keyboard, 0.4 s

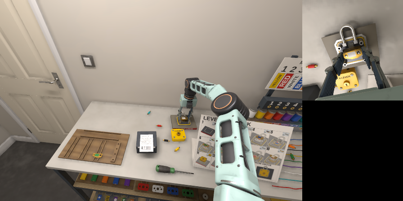R 235 708 677, -1 100 0, 100 1 2, 54. Base. Camera 773, 0 63 77, 100 0 0

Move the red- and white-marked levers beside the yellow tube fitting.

> a16 r45 s27 x10
